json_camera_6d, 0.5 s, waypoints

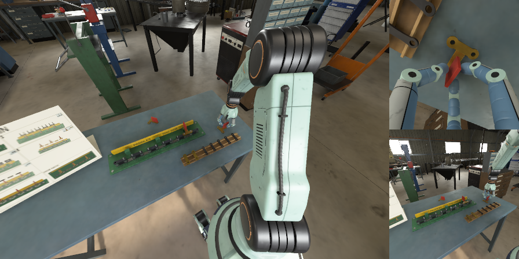R 192 -37 801, 0 61 79, -55 -66 51, 22, tips 0 -19 147, 17 10 147, -17 9 147. Base. Head -28 52. Camera 643, 0 -62 -79
{"arm": {"position": [0.192, -0.037, 0.801], "rotation": [-0.837, 0.433, -0.335, -0.548, -0.664, 0.509], "gripper": 0.022, "thumb": [0.000, -0.019, 0.147], "index": [0.017, 0.010, 0.147], "middle": [-0.017, 0.009, 0.147]}, "base": [0.000, 0.000, 0.000], "head": [-0.489, 0.907]}

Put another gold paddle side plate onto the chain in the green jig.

{"arm": {"position": [0.192, -0.036, 0.802], "rotation": [-0.837, 0.433, -0.335, -0.548, -0.665, 0.508], "gripper": 0.005, "thumb": [0.000, -0.011, 0.147], "index": [0.009, 0.005, 0.147], "middle": [-0.009, 0.005, 0.147]}, "base": [0.000, 0.000, 0.000], "head": [-0.489, 0.907]}
